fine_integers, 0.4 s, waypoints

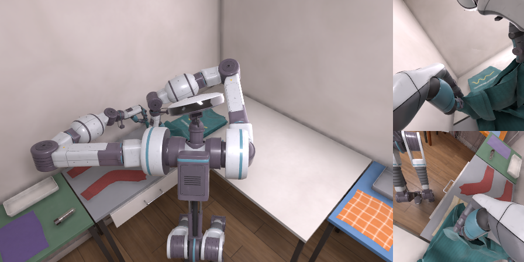R 396 232 193, 38 -36 -85, -63 58 -52, 0, tips 8 58 149, 27 53 151, 5 78 154. L 542 393 193, 39 -34 -86, -64 57 -52, 0, tips 20 -41 154, 28 -61 154, 6 -62 155. Base. Camera -788 -133 1292, 74 10 -66, 9 -99 -5
39611,23226,19266,-11380,25936,-7335,0,842,5807,14948,2725,5322,15116,535,7802,15429,54171,39266,19347,-11516,25861,-7151,31,2029,-4085,15358,2812,-6139,15439,623,-6174,15474,0,0,0

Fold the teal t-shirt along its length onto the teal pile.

39032,23783,18421,-11365,25891,-7324,0,2479,7656,14197,2901,4440,14738,603,6899,15098,53564,39810,18334,-11472,25892,-7190,0,2447,-6875,14378,2851,-4337,14671,692,-5340,15000,-65,33,-6
